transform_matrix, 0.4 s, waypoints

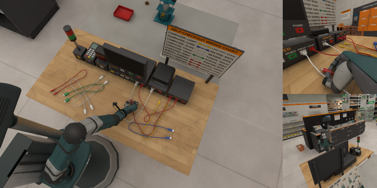R 222 593 848, -33 65 -68, 89 46 0, 0, tips 20 33 107, 19 54 108, 6 44 66. Base. Camera 454 261 2088, -15 31 -94, 91 42 0
matrix: -0.311 0.890 -0.333 0.222 0.604 0.456 0.654 0.593 0.734 0.003 -0.679 0.848; gripper: 0.000; thumb: 0.020 0.033 0.107; index: 0.019 0.054 0.108; middle: 0.006 0.044 0.066
base: 0.000 0.000 0.000

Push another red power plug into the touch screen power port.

matrix: -0.301 0.895 -0.329 0.221 0.608 0.446 0.657 0.600 0.735 -0.003 -0.678 0.890; thumb: 0.019 0.045 0.101; index: 0.022 0.040 0.101; middle: 0.006 0.045 0.063
